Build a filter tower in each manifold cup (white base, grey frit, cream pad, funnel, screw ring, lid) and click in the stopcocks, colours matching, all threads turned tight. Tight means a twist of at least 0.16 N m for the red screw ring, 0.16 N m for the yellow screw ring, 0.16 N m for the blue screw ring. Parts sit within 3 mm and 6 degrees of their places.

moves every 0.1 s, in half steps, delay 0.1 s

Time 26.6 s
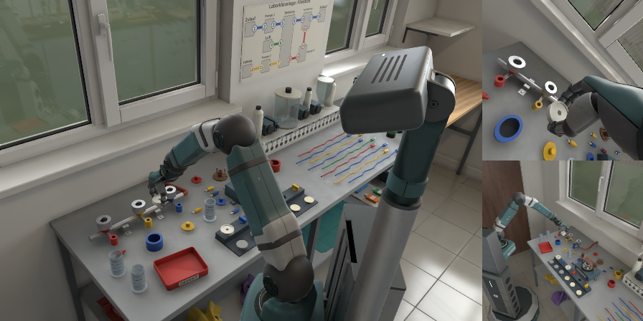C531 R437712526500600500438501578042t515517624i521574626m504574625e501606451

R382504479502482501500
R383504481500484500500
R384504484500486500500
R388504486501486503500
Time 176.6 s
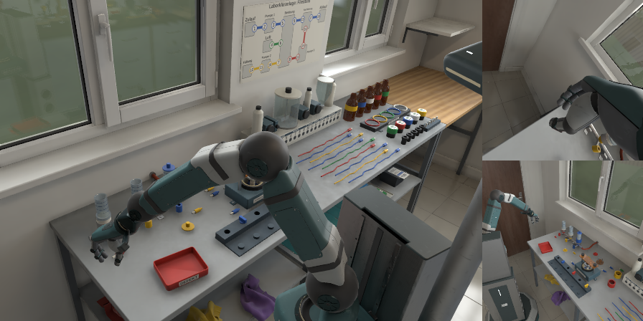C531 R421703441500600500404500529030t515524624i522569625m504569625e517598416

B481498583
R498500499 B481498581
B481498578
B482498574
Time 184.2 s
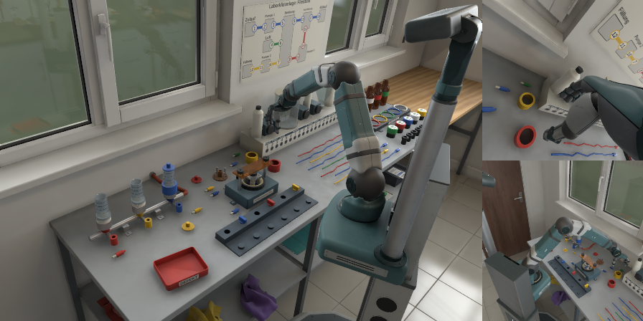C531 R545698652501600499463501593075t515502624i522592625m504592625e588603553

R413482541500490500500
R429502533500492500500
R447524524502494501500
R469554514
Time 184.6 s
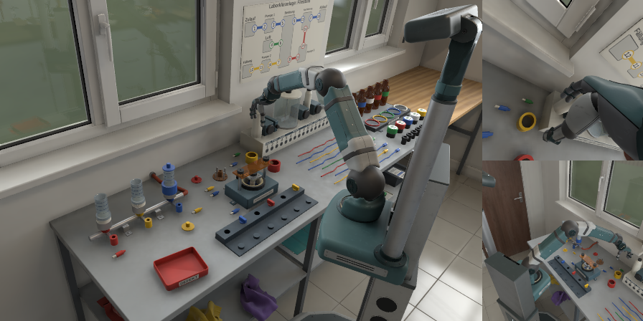C531 R529697660501600499457501590076t515501624i522592625m504592625e580612560

R484578506
R496596500
R500602500
R501604498
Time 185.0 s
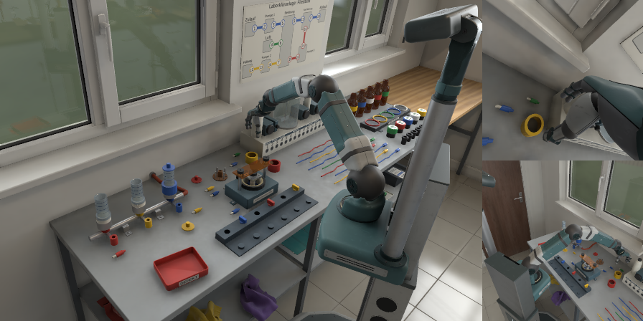C531 R526714661500600500456500590076t515501624i522592625m504592625e576619565

R500600500
R500582500
R500560500
R501536498
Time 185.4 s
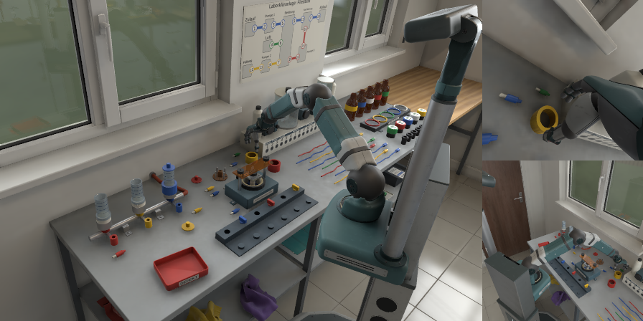C531 R526733661500600500456500590076t515501624i522592625m504592625e574629571

R500516500
R500506500
hold
hold
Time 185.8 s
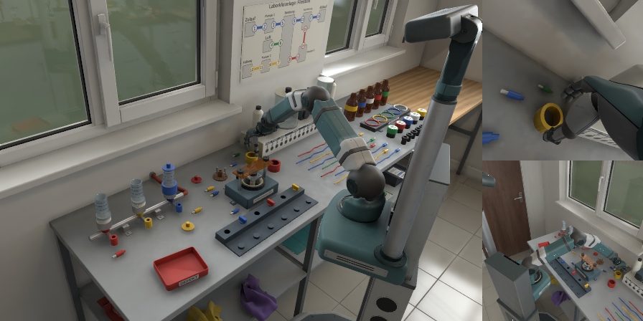C531 R526736661500600500456500590076t515501624i522592625m504592625e573632572

hold
R502510501
R502522501
R501530503
R500532500
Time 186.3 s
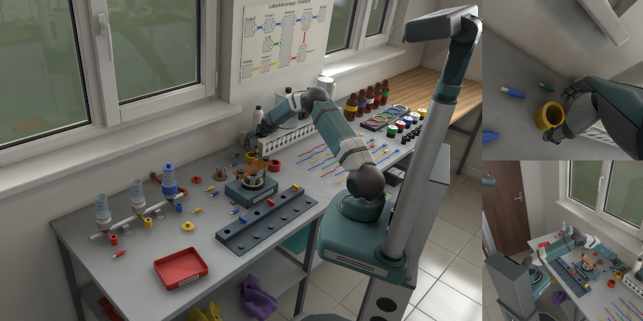C531 R526739661500600500456500590076t515501624i522592625m504592625e573633573

R500524500
R500512500
hold
hold
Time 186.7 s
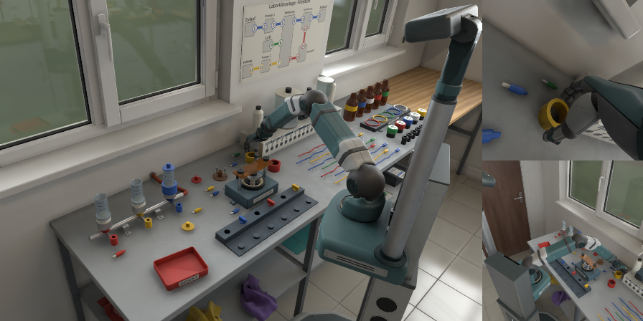C531 R526743661500600500456500590076t515501624i522592625m504592625e572636574

R500500500
hold
Rt500506500i500493500m500494500
Rt500512500i500487500m500488500
R500502500t500512500i500487500m500488500
Rt500511500i500490500m500488500
Rt500498500i499500500m500495500
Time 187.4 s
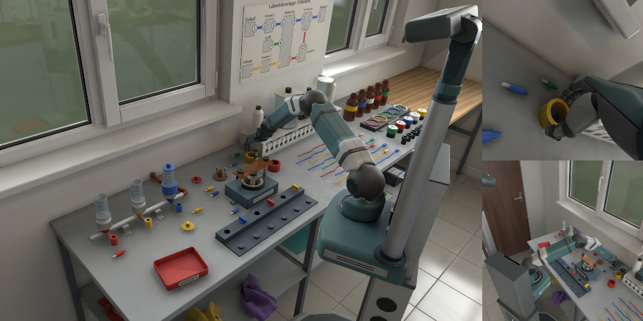C531 R526743661500600500456500590056t515510625i522581625m504582625e572637574

Rt500503500i499499500m500501500
Rt500508499i500496499m500501499
Rt500513499i500494499m500499499
R500496500t501511499m500497499
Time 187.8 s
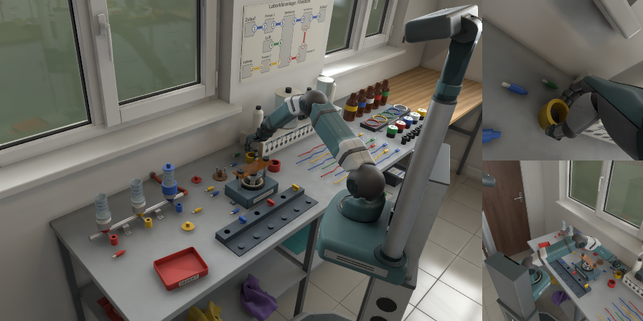C531 R526744661500600500456500590055t515510624i521580625m504580625e572637574

R500478500t501511499i500491499m500495499
R500452500
R500420500
R500396500
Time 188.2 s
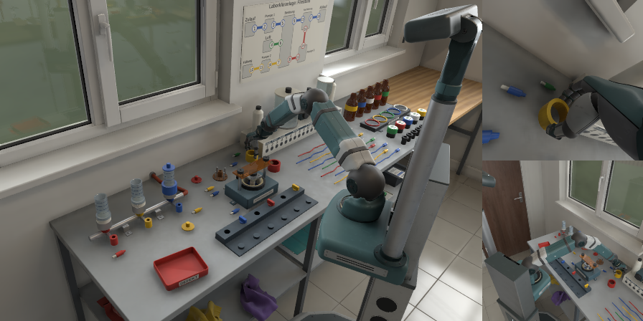C531 R526739661500600500456500590054t515511624i522580625m504580625e573634573

R500386500
R500384500
R500384500
R498386499
